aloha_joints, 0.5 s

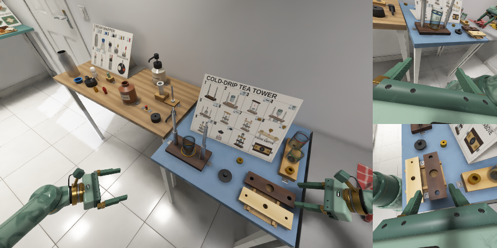R joints 68 86 -117 100 -28 28 -121, 323 -391 85, 34 58 -74, 87 -50 0, 66. L joints -14 44 -11 92 132 -54 98, 349 266 57, 44 -79 -42, -86 -50 5, 110. Torso joints 406. Base. Head 2 48. Camera 123 3 661, 67 2 -74, 4 -100 0
[-0.238, 0.773, -0.188, 1.603, 2.307, -0.947, 1.703, 1.00, 1.181, 1.494, -2.049, 1.741, -0.494, 0.482, -2.113, 0.60, 0.406, 0.000, 0.000, 0.000, 0.037, 0.837]

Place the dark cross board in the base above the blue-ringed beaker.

[-0.238, 0.773, -0.188, 1.602, 2.308, -0.947, 1.703, 1.00, 0.984, 1.366, -1.964, 1.595, -0.190, 0.481, -2.422, 0.60, 0.406, 0.000, 0.000, 0.000, 0.035, 0.836]
